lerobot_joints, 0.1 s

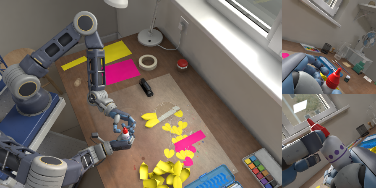R joints 13 74 36 118 -39 -78 53, 688 148 858, 20 98 1, 97 -20 14, 0, tips 11 47 94, 17 31 64, 5 29 62, -8 24 57. L joints 61 64 49 136 137 56 -133, 676 99 915, 44 -88 -15, -90 -44 -4, 21, tips 14 -16 90, 14 -63 91, 5 -36 63, -8 -34 55. Torso joints 485. Camera 887 -334 1794, -19 58 -79, 95 31 0
{"right_j1.pos": 13.5, "right_j2.pos": 74.0, "right_j3.pos": 36.0, "right_j4.pos": 117.9, "right_j5.pos": -39.3, "right_j6.pos": -78.4, "right_j7.pos": 52.7, "right_grip.pos": 0, "right_thumb_x.pos": 11.3, "right_thumb_y.pos": 46.7, "right_thumb_z.pos": 94.3, "right_index_x.pos": 17.0, "right_index_y.pos": 30.9, "right_index_z.pos": 64.0, "right_middle_x.pos": 4.6, "right_middle_y.pos": 28.9, "right_middle_z.pos": 62.4, "right_ring_x.pos": -7.5, "right_ring_y.pos": 24.4, "right_ring_z.pos": 57.4, "left_j1.pos": 60.5, "left_j2.pos": 64.0, "left_j3.pos": 49.4, "left_j4.pos": 136.4, "left_j5.pos": 136.8, "left_j6.pos": 55.9, "left_j7.pos": -132.6, "left_grip.pos": 26, "left_thumb_x.pos": 13.7, "left_thumb_y.pos": -16.1, "left_thumb_z.pos": 90.4, "left_index_x.pos": 13.5, "left_index_y.pos": -62.8, "left_index_z.pos": 91.4, "left_middle_x.pos": 5.5, "left_middle_y.pos": -36.4, "left_middle_z.pos": 62.7, "left_ring_x.pos": -8.3, "left_ring_y.pos": -34.1, "left_ring_z.pos": 55.2, "t1.pos": 484.6}

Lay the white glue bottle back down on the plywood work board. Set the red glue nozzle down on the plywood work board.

{"right_j1.pos": 14.7, "right_j2.pos": 72.2, "right_j3.pos": 34.2, "right_j4.pos": 116.2, "right_j5.pos": -48.0, "right_j6.pos": -72.2, "right_j7.pos": 59.3, "right_grip.pos": 0, "right_thumb_x.pos": 14.3, "right_thumb_y.pos": 63.2, "right_thumb_z.pos": 84.1, "right_index_x.pos": 16.5, "right_index_y.pos": 28.6, "right_index_z.pos": 57.5, "right_middle_x.pos": 5.0, "right_middle_y.pos": 28.5, "right_middle_z.pos": 56.6, "right_ring_x.pos": -7.6, "right_ring_y.pos": 25.5, "right_ring_z.pos": 54.7, "left_j1.pos": 63.4, "left_j2.pos": 65.6, "left_j3.pos": 50.4, "left_j4.pos": 131.1, "left_j5.pos": 121.0, "left_j6.pos": 46.8, "left_j7.pos": -122.4, "left_grip.pos": 26, "left_thumb_x.pos": 14.3, "left_thumb_y.pos": -15.9, "left_thumb_z.pos": 90.4, "left_index_x.pos": 13.2, "left_index_y.pos": -62.7, "left_index_z.pos": 91.6, "left_middle_x.pos": 5.5, "left_middle_y.pos": -36.3, "left_middle_z.pos": 62.7, "left_ring_x.pos": -8.2, "left_ring_y.pos": -34.2, "left_ring_z.pos": 55.0, "t1.pos": 484.6}
